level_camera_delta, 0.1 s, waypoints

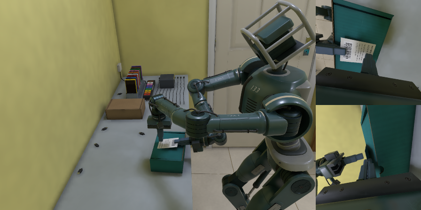R 38 783 1050, -97 17 16, 17 99 -3, 0. L -40 762 1060, 0 100 1, -99 0 16, 0. Base. Camera 874, -3 48 88, 100 7 0

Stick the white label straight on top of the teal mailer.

R500500500500500499502 L500523502500501501501 B500500500
